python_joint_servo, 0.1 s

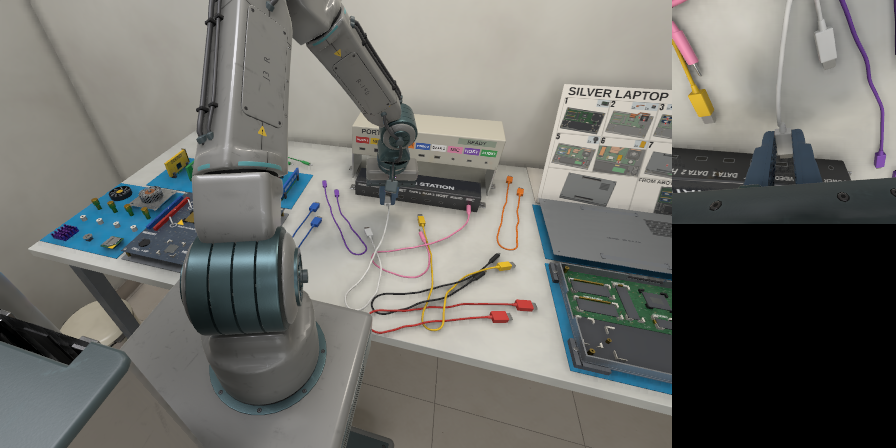R joints -20 41 -41 119 70 34 -86, 540 -88 56, 25 6 -97, -23 97 0, 15. Torso joints 594. Base. Camera -144 -176 550, 73 24 -64, 29 -96 -3
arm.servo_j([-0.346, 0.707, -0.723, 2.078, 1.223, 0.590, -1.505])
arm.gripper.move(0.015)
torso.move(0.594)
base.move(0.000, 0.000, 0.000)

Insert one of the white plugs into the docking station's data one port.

arm.servo_j([-0.286, 0.801, -0.761, 1.966, 1.242, 0.630, -1.373])
arm.gripper.move(0.000)
